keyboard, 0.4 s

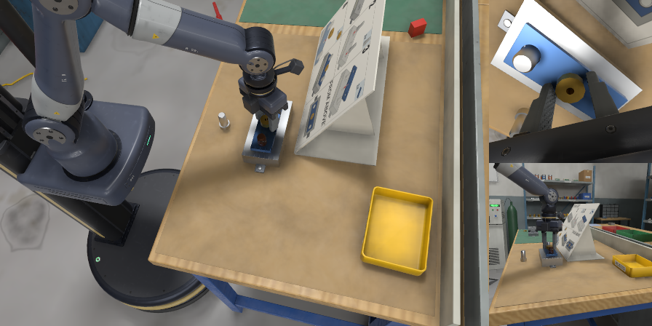R -56 749 542, 0 100 0, 65 0 -76, 39. Base. Camera 1678, -13 86 49, 99 15 0

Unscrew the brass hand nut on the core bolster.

> r1 e14 x39
